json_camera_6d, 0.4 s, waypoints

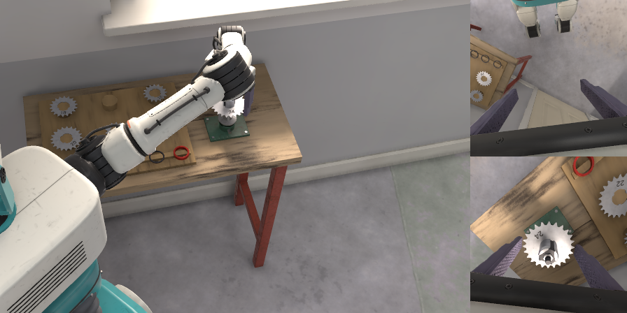R -18 -154 1722, -3 53 85, -87 -43 24, 106. L -647 -31 1224, -7 59 80, -61 61 -51, 128. Camera 1403, 7 -60 -80
{"right": {"position": [-0.018, -0.154, 1.722], "rotation": [-0.497, 0.726, -0.476, -0.867, -0.435, 0.242], "gripper": 0.106}, "left": {"position": [-0.647, -0.031, 1.224], "rotation": [0.790, 0.525, -0.317, -0.608, 0.610, -0.508], "gripper": 0.128}}

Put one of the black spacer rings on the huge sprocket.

{"right": {"position": [-0.017, -0.156, 1.720], "rotation": [-0.495, 0.691, -0.526, -0.867, -0.434, 0.245], "gripper": 0.109}, "left": {"position": [-0.647, -0.031, 1.224], "rotation": [0.790, 0.525, -0.317, -0.608, 0.609, -0.509], "gripper": 0.128}}
